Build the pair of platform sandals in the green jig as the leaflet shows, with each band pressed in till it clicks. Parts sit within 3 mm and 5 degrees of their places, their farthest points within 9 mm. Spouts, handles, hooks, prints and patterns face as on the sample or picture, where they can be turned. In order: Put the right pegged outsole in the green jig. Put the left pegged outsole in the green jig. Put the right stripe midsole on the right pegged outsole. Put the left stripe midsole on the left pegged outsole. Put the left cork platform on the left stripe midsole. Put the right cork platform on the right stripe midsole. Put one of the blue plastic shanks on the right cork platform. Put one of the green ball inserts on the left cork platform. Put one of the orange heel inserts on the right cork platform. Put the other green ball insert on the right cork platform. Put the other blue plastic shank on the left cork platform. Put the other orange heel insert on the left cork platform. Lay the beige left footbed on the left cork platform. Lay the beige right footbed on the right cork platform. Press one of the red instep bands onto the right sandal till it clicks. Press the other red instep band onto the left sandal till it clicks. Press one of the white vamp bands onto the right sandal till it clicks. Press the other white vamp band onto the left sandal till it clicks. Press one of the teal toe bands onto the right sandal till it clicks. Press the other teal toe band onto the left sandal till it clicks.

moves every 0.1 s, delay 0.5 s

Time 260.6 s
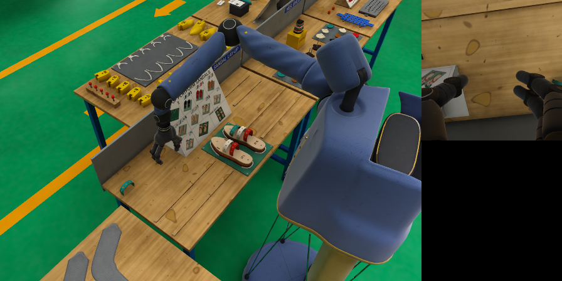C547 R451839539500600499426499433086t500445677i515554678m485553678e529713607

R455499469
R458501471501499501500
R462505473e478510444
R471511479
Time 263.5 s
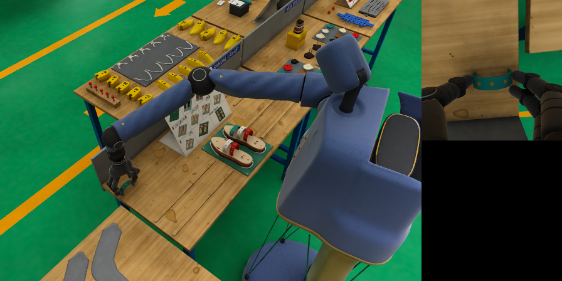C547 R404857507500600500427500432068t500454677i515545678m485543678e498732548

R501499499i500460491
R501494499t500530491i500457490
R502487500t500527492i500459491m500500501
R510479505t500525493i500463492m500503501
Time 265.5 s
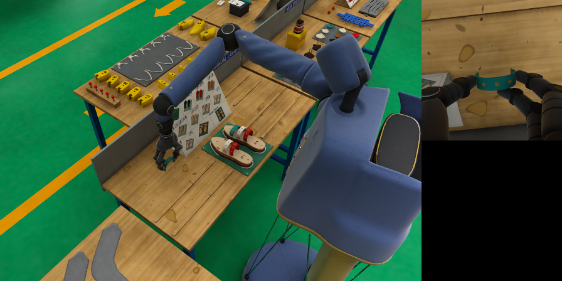C547 R457845538499600498427497432051t500462676i515550679m485520674e528718607

R547497526499500499500t500531490i500456489m500492497e544501530
R547497525t500531490i500455489e545500528
R548497525e547500527
R547496526499500499500e550498526
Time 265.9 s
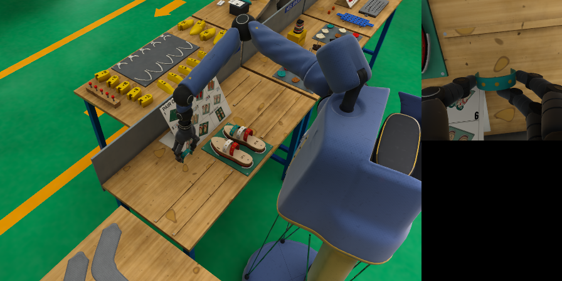C547 R478844550499600496427497432050t500462676i515550679m485520674e545716623

R546497525e550498523
R541499522
R534501517
R520504510
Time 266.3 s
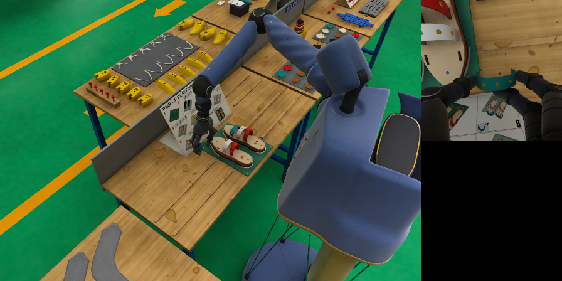C547 R499843562499600495427496432046t500463676i515551679m485512671e565715637

R509507503
R502505500
hold
hold
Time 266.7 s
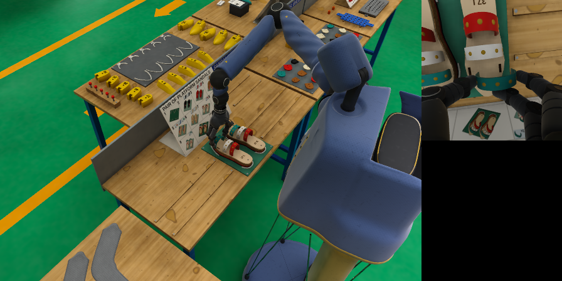C547 R518843572499600494427495432046t500463676i515551679m485512671e587714647

hold
hold
hold
R500498497
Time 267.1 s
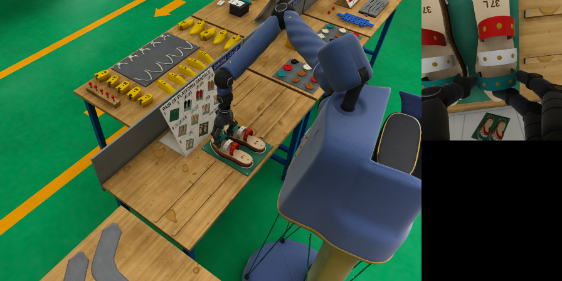C547 R522845575500600494427496432045t500463676i515551679m485512671e592716649

R500498496
hold
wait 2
R500499499501500501500
R499499499503500501500
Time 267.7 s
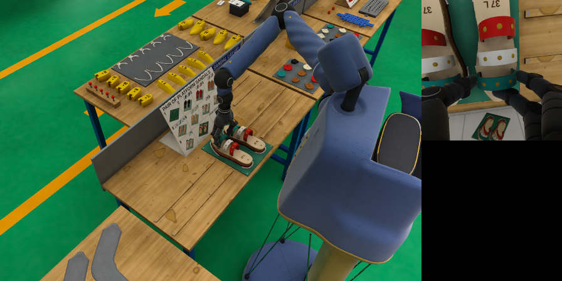C547 R522845575500600494427496432045t500463676i515551679m485512671e592716649

R499502499
R499505499501500501500
R500508499
R501508499
R501504499
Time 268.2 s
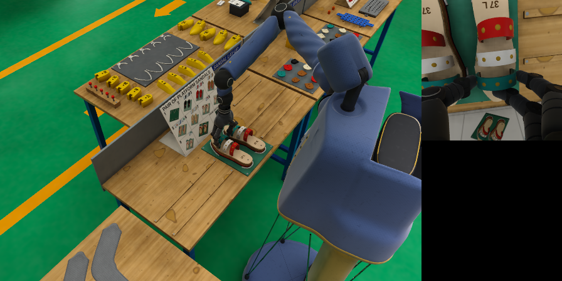C547 R522845574499600495427496432045t500463676i515551679m485512671e592716649

hold
hold
R500503499e500499500
R501508499e498503499
